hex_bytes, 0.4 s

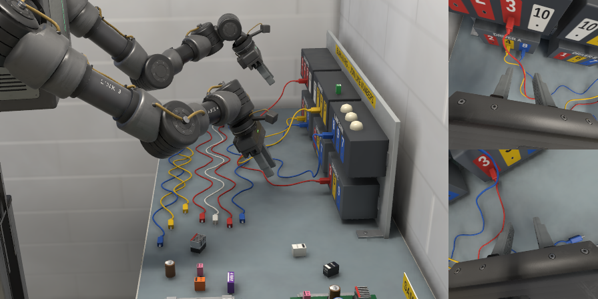R 104 713 1475, 49 87 -2, -17 7 -98, 37. L 131 608 1906, 60 80 3, 2 3 -100, 37. Base. Camera 813, -1 41 91, 100 2 0

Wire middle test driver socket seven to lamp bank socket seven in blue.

6F9A407A462979DADDB6251B5B77D49D47FA572AA1800800800
